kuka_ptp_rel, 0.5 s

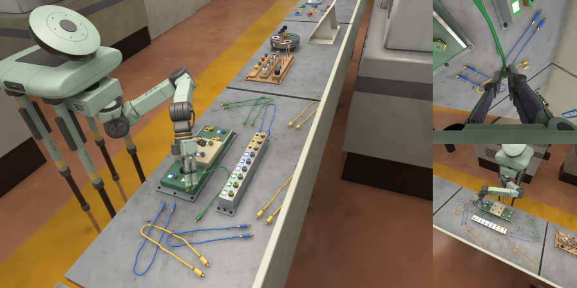R joints -50 110 75 110 68 62 -126, 723 -190 146, 28 -50 -82, 81 -33 48, 13. Torso joints 591. Base. Camera 1181 -772 893, -38 67 -63, 90 43 -9

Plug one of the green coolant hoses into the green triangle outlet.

PTP_REL {A1 3.68, A2 -0.57, A3 -7.39, A4 -4.27, A5 11.05, A6 13.97, A7 11.62}
GRIP(0.0)
SET_torso({t1 1.6})
